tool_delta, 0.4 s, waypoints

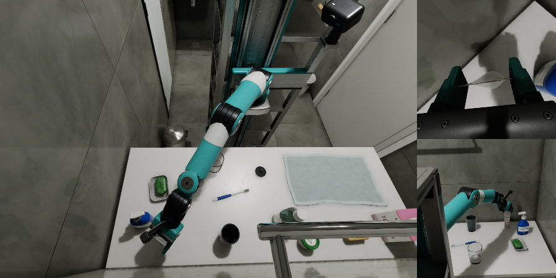R -140 764 24, -39 71 -59, -83 0 55, 58. Camera 915, 4 86 51, 100 -4 0

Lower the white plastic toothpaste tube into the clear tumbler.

R513503429490500510499
